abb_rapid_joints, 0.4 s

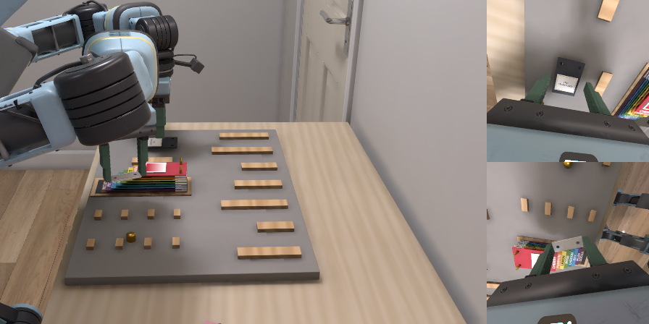R joints 146 13 -98 112 -71 81 -14, 390 6 883, -1 -2 -100, -94 -33 1, 55. L joints 126 57 -81 120 95 -98 61, 454 256 867, 1 -1 -100, -3 -100 1, 65. Torso joints 286. Base. Camera 473 -1041 1410, 12 89 -44, 99 -12 3
T_ROB_R: MoveAbsJ [145.8,12.7,-98.1,111.5,-71.0,80.5,-14.0], vmax, fine, tool0;
T_ROB_R: g_MoveTo 55.0;
T_ROB_L: MoveAbsJ [125.6,57.0,-81.2,119.8,95.2,-97.5,61.3], vmax, fine, tool0;
T_ROB_L: g_MoveTo 65.0;
Set_torso [286.1];
Set_base [0.0,0.0,0.0];

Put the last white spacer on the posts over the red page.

T_ROB_R: MoveAbsJ [141.6,8.7,-94.3,98.5,-73.1,86.8,-61.3], vmax, fine, tool0;
T_ROB_R: g_MoveTo 45.2;
T_ROB_L: MoveAbsJ [125.5,57.0,-81.3,119.8,95.1,-97.4,61.3], vmax, fine, tool0;
Set_torso [287.2];
